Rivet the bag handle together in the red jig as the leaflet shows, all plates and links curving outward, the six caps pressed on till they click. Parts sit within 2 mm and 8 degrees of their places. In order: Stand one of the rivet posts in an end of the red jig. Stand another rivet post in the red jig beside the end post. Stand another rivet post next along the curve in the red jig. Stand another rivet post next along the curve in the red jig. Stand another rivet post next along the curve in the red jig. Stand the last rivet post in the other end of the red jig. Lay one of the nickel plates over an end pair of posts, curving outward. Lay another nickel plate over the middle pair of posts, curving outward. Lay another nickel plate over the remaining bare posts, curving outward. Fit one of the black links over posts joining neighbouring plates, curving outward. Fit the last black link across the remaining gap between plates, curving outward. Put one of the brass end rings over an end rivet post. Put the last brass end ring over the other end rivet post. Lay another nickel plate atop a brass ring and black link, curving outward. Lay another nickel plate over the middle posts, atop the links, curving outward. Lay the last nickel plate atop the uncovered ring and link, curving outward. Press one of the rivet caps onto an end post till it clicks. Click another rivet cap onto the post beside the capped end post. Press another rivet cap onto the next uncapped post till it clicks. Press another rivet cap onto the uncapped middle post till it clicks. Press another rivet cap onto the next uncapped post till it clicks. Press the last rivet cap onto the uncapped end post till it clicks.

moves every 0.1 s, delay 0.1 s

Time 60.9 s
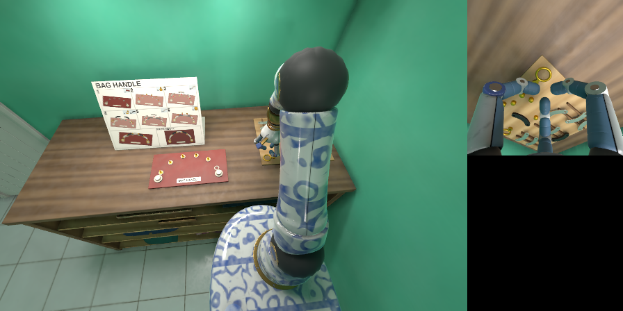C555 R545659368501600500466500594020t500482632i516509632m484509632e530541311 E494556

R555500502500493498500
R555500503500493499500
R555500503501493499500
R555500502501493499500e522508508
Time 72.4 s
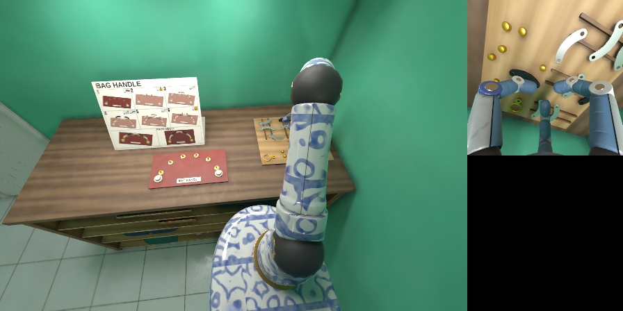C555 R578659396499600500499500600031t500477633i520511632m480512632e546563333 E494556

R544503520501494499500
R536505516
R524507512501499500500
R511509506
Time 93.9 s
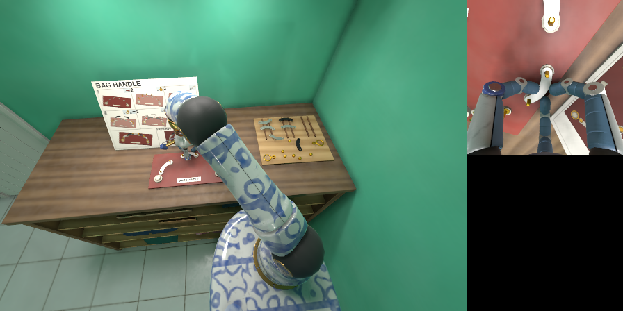C555 R451673374499600500491500600018t500481633i513508632m486508632e485565315 E494556

hold
hold
Ri500498500m500498500
Rt500501499i500499500m500499500
Rt500499500i501500500m499500500
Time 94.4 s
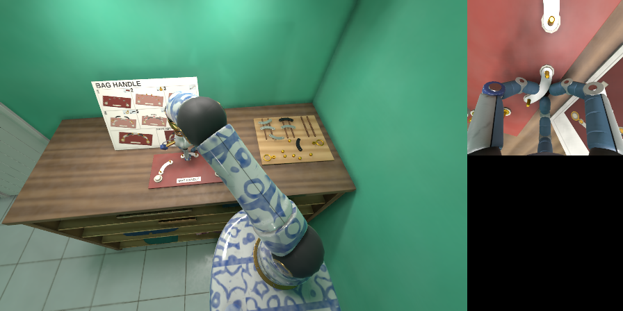C555 R451673374499600500491500600018t500481633i514508632m486508632e485565315 E494556

Rt500498500i501501500m499501500
Rt500498500i502501500m498501500
Rt500497500i504503500m496503500
Ri504502500
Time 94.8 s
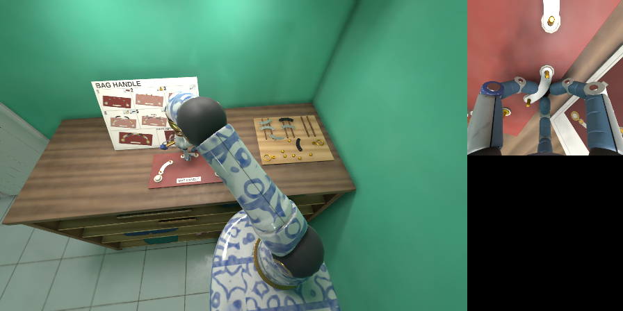C555 R451673374499600500491500600022t500479633i515509632m484509632e485565315 E494556

hold
R500499500
R500493500
R501485500i502501500m499501500
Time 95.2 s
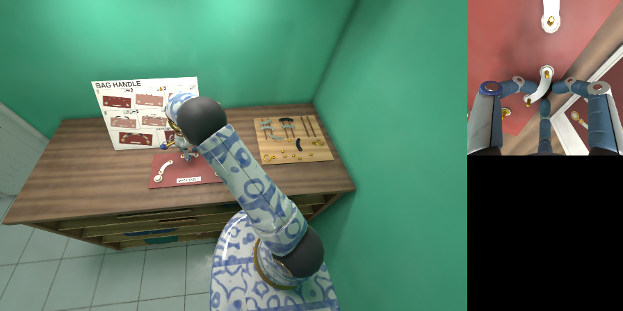C555 R451672374499600500491500600028t500477633i518511632m481511632e485565315 E494556

R504477501
R509473503
R523477507
R536484511
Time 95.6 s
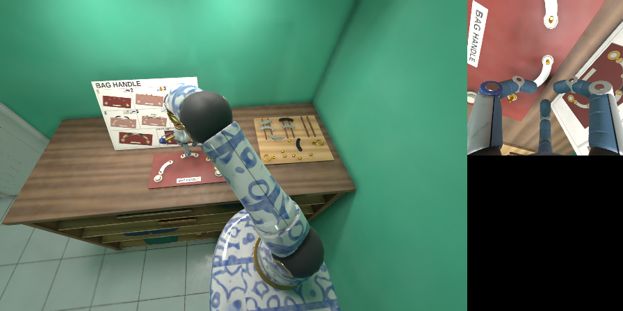C555 R455662375499600500491499600030t500477633i520511632m481512632e489559313 E494556

R545491514
R548496515500499500500e518491505
R550499515e518493507
R552499516500499499500
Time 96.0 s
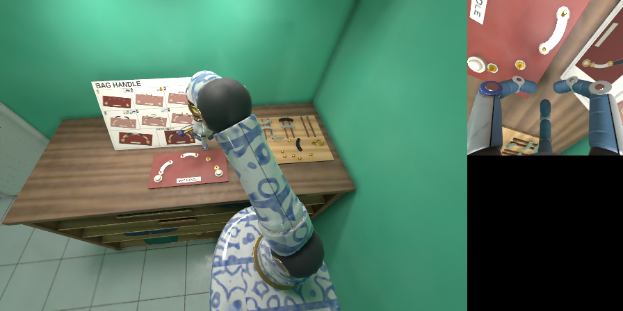C555 R476659381499600501490499599030t500477633i520511632m481512632e498554315 E494556

R552500518
R551500519
R550500521500499500500
R550500522
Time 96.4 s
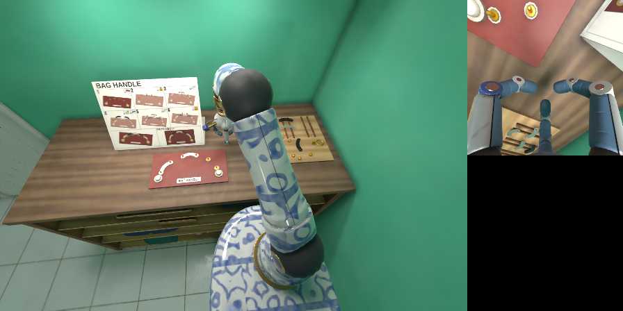C555 R498660389499600500489499599030t500477633i520511632m481512632e508554321 E494556

R549500524
R548500526
R547500527500499499500
R546500527
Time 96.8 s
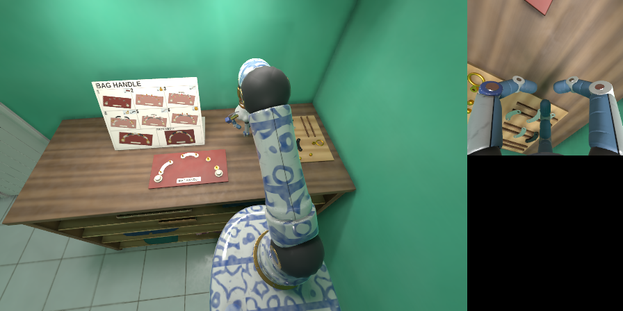C555 R519660400500600500488500599030t500477633i520511632m481512632e517558329 E494556

R545500527
R544501527501500500500
R538504523
R530506518
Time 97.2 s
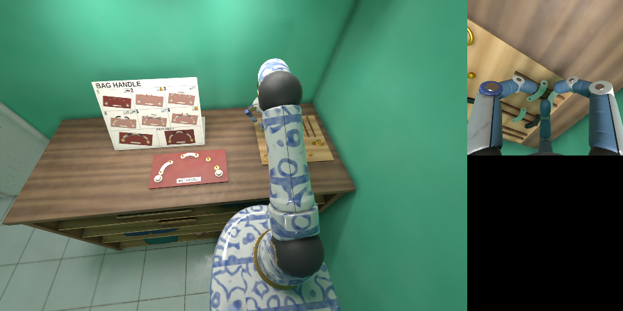C555 R537660410500600500487500599030t500477633i520511632m481512632e527567336 E494556

R517508510
R506509504
R500507500
R500503500
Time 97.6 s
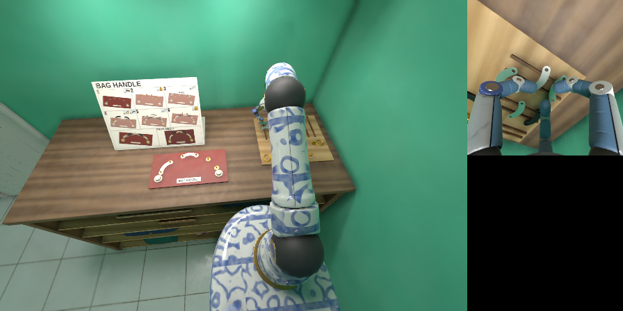C555 R542664413500600500487500599030t500477633i520511632m481512632e530571339 E494556

R500501500500499500500
hold
hold
hold
R500504500
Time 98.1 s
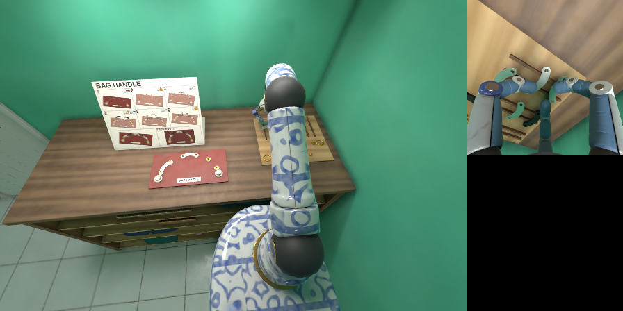C555 R542664413500600500486500599030t500477633i520511632m481512632e530571339 E494556

R500510500
R500515500500499500500
R500517500
R500514500
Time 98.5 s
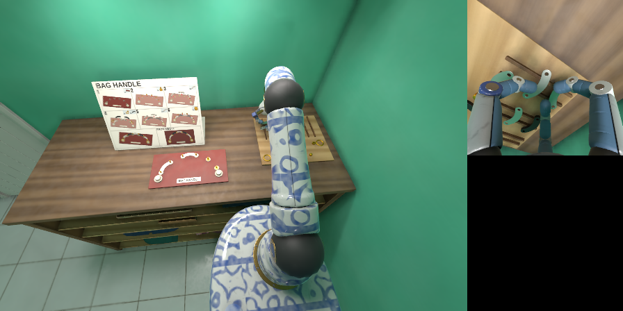C555 R542670413500600500485500599030t500477633i520511632m481512632e530573341 E494556

R500509499t500504499i498499500m502499500
R500505499t500506499i496498500m504497500
R500502500
Rt500504500i496498500m504497500
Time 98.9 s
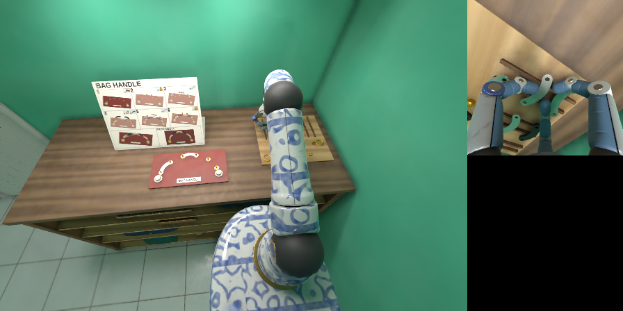C555 R542673413500600500485500599022t500482632i517510632m483510632e530575341 E494556

Rt500503500i496498500m504498500
Rt500500501i496498500m502499500
Rt500498500i496497500m499500500
Rt500500499i498499499m502499499
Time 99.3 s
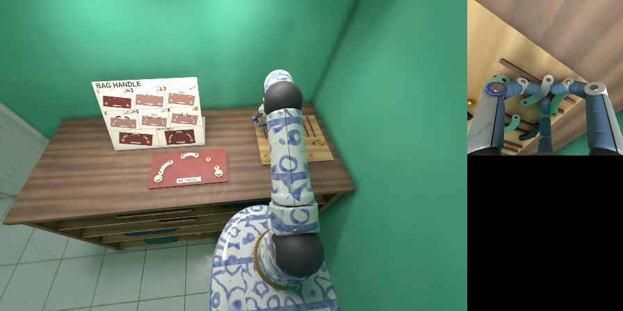C555 R542672413500600500485500599019t500483633i515509633m485509633e530575341 E494556

Rt500503498i496498497m504497497
hold
Rt500502499i497498498m502498499
R501499500
R501492500
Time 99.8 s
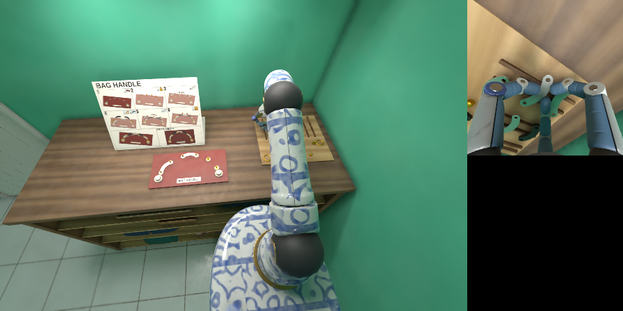C555 R542672413500600500485500599018t500483632i515509633m486509632e530575341 E494556

R501485500
R500484500
R499487500i498498498
hold
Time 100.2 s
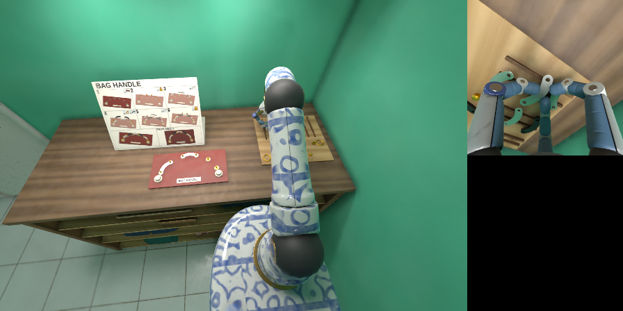C555 R542667413500600500485500599017t500483633i514508633m486508632e530572340 E494556

hold
hold
hold
hold
R500493500
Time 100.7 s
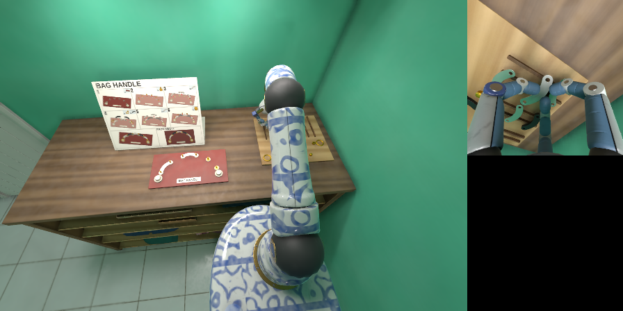C555 R542666413500600500485500599017t500482633i514508632m486508632e530572340 E494556

R499486498
R489484491500501500500t500503498i499498499m502498498e490486490
R478487482500504500500
R468492475500508500500
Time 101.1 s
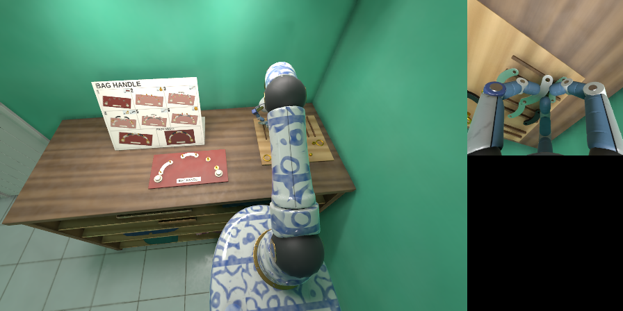C555 R538661411500600500487500599017t500482633i514508632m486508632e526566335 E494556

R463495471500512500500
R460497468499515500500
R458499466499516500500t500504498
R457500466499517500500
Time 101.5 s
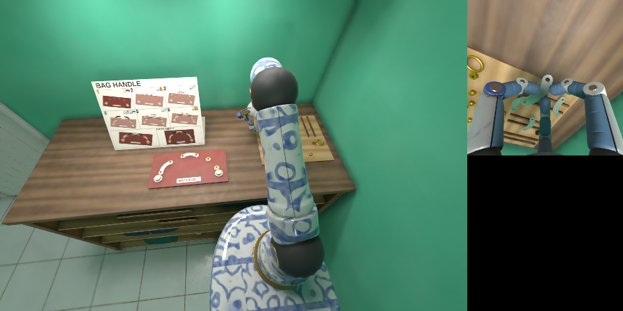C555 R522659398500600501506499600017t500482633i514508632m486508632e516556326 E494556

R456499466499517500500
R456499466499517500500
R457499466499517500500
R457500466500517500500
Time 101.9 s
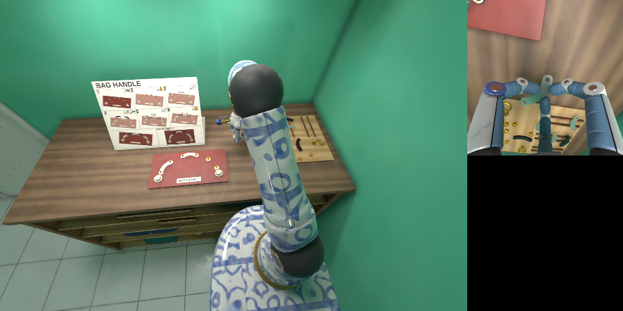C555 R503659384500600501531499595017t500483633i514508632m486508632e506550315 E494556

R458500466500516500500
R459502467499516500500
R463505470499516500500
R471510478500512501500
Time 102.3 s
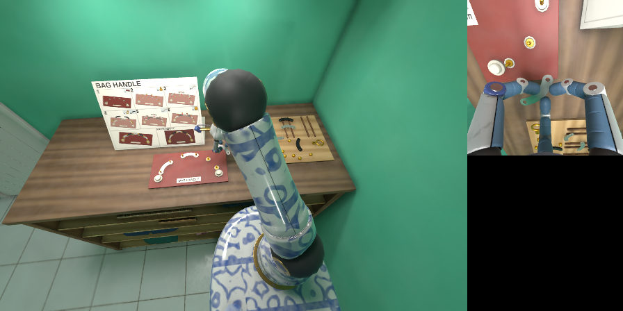C555 R485660369500600500553500585017t500483633i514508632m486508632e498548306 E494556

R481515484500508501500
R490516492
R497513497499501500500t500503498i500499500m501498500
R500507500e495505502
